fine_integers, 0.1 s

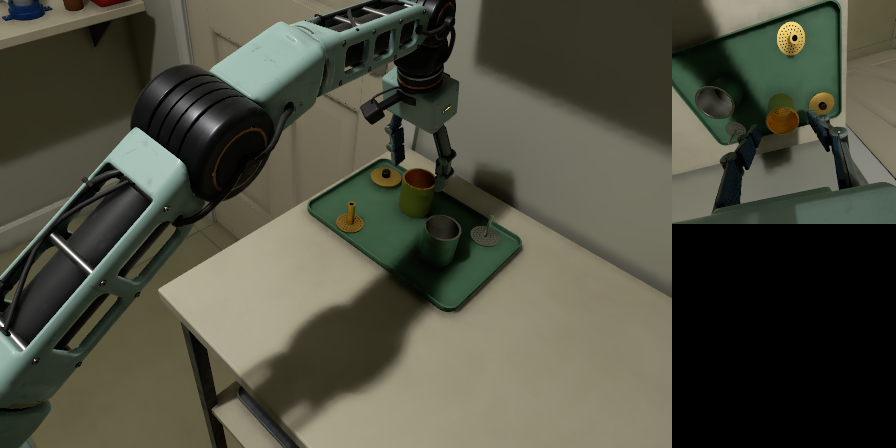R 754 53 102, 24 0 -97, 0 100 0, 81. Base. Camera 141 -326 629, 54 49 -69, 71 -70 5
75395,5292,10156,-15,28948,14,8053,0,0,0

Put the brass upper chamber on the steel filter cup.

75577,5053,8356,-9,28809,-38,8053,-10,-2,-1
